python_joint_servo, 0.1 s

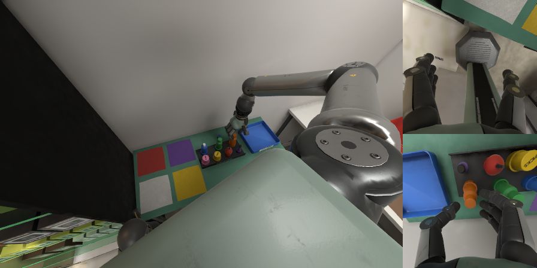R joints 72 77 -100 101 -63 -9 38, 404 -475 126, 1 0 -100, 27 96 0, 37, tips 0 -28 145, 23 26 147, 0 26 147, -23 27 147. L joints -15 31 -54 134 27 -101 123, 211 105 102, 0 0 -100, 0 -100 0, 126, tips 0 76 145, 23 -74 147, 0 -74 147, -23 -74 147. Torso joints 870. Base. Camera 108 -47 807, 48 -32 -82, -55 -83 0
right.servo_j([1.253, 1.339, -1.742, 1.760, -1.107, -0.163, 0.659])
right.gripper.move(0.037)
right.move_thumb(0.000, -0.028, 0.145)
right.move_index(0.023, 0.026, 0.147)
right.move_middle(0.000, 0.026, 0.147)
right.move_ring(-0.023, 0.027, 0.147)
left.servo_j([-0.265, 0.548, -0.939, 2.340, 0.477, -1.763, 2.142])
left.gripper.move(0.126)
left.move_thumb(0.000, 0.076, 0.145)
left.move_index(0.023, -0.074, 0.147)
left.move_middle(0.000, -0.074, 0.147)
left.move_ring(-0.023, -0.074, 0.147)
torso.move(0.870)
base.move(0.000, 0.000, 0.000)

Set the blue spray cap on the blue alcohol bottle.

right.servo_j([1.286, 1.335, -1.716, 1.768, -1.165, -0.149, 0.659])
right.move_index(0.023, 0.027, 0.147)
left.servo_j([-0.265, 0.547, -0.938, 2.340, 0.478, -1.763, 2.140])
